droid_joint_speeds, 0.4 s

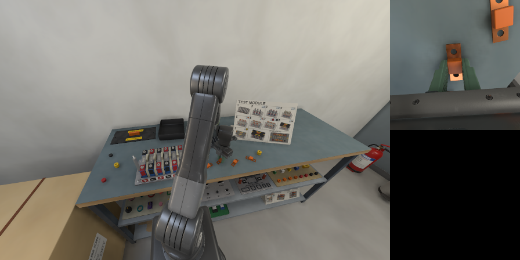R joints 30 44 97 0 39 32, 418 -286 17, 0 0 -100, -89 -46 0, 21. Torso joints 530. Base. Head -11 38. Camera -83 -18 684, 77 -15 -62, -19 -98 0

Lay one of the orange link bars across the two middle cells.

[-0.10, -0.41, -0.03, 0.00, 0.44, 0.15, 0.86, 0.000, 0.000, 0.000, 0.000, 0.00, 0.00]
